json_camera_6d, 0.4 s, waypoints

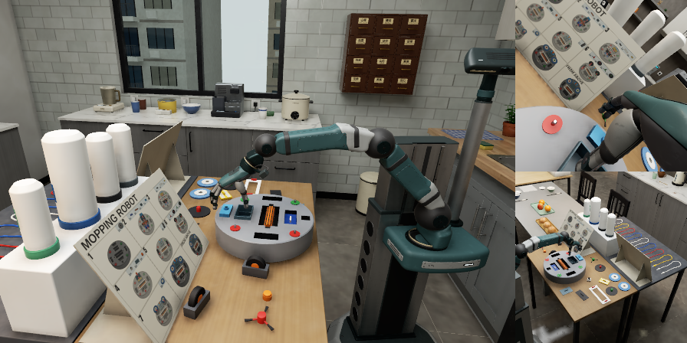R -92 112 1081, -3 93 38, -100 -2 -3, 88, tips 15 -6 124, 24 97 126, 7 97 126. Base. Camera 1495, 2 -93 -37
{"arm": {"position": [-0.092, 0.112, 1.081], "rotation": [0.024, 0.379, -0.925, -0.999, -0.019, -0.034], "gripper": 0.088, "thumb": [0.015, -0.006, 0.124], "index": [0.024, 0.097, 0.126], "middle": [0.007, 0.097, 0.126]}, "base": [0.000, 0.000, 0.000]}

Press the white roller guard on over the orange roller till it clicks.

{"arm": {"position": [-0.091, 0.114, 1.078], "rotation": [0.025, 0.377, -0.926, -0.999, -0.017, -0.034], "gripper": 0.086, "thumb": [0.016, -0.004, 0.125], "index": [0.024, 0.097, 0.126], "middle": [0.007, 0.097, 0.126]}, "base": [0.000, 0.000, 0.000]}
